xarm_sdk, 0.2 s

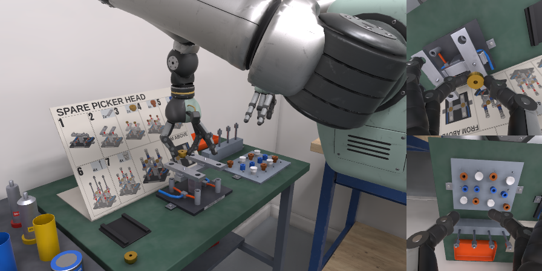R 464 -294 176, 1 0 -100, -14 99 0, 42, tips 0 -32 145, 23 102 130, 0 29 146, -23 102 130. L 500 65 149, 0 0 -100, 49 87 0, 21, tips 0 23 144, 23 -81 144, 0 -17 146, -23 -87 142. Base. Camera -47 613 463, 62 -71 -33, -75 -66 2
right.set_servo_cartesian([463.5, -294.4, 176.3, -179.8, 0.4, -172.2])
right.set_gripper_position(286)
right.move_thumb(0.0, -31.5, 144.6)
right.move_index(23.0, 101.6, 130.2)
right.move_middle(0.0, 28.6, 146.2)
right.move_ring(-23.0, 101.6, 130.2)
left.set_servo_cartesian([500.3, 65.0, 148.8, -179.9, 0.2, 150.5])
left.set_gripper_position(145)
left.move_thumb(0.0, 22.6, 144.4)
left.move_index(23.0, -80.8, 144.1)
left.move_middle(0.0, -16.6, 145.9)
left.move_ring(-23.0, -86.6, 141.6)
base.move(0.0, 0.0, 0.0)

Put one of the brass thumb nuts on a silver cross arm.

right.set_servo_cartesian([463.7, -294.3, 176.3, -179.8, 0.3, -172.2])
right.set_gripper_position(287)
right.move_thumb(0.0, -31.1, 144.5)
right.move_index(23.0, 103.3, 129.3)
right.move_middle(0.0, 28.1, 146.5)
right.move_ring(-23.0, 103.3, 129.3)
left.set_servo_cartesian([496.5, 65.3, 145.0, -179.8, 1.1, 150.5])
left.set_gripper_position(44)
left.move_thumb(0.0, 15.0, 142.4)
left.move_index(23.0, -80.5, 144.3)
left.move_middle(0.0, -5.0, 141.7)
left.move_ring(-23.0, -86.5, 141.6)
base.move(0.0, -0.1, 0.0)
